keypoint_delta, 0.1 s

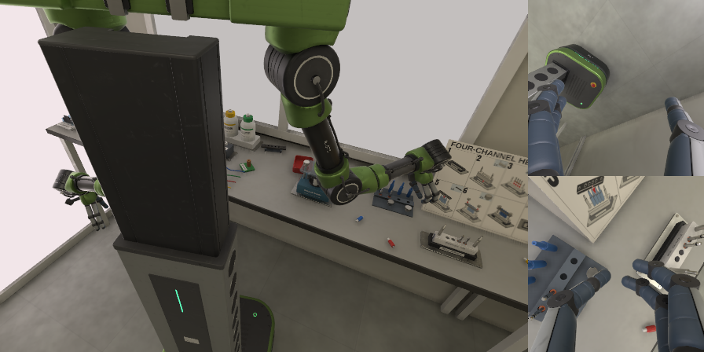R 628 702 774, 39 91 -12, 25 -23 -94, 20, tips 0 -15 145, 12 30 146, -12 14 146. L -657 899 821, 23 97 -8, -30 15 94, 126, tips 0 75 145, 12 -74 147, -12 -74 147. Base. Camera 1663, 2 63 78, 100 -4 0

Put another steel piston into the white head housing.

R477509547482505515493508518t500500500i500500500m500500499 L500500500 B500500500
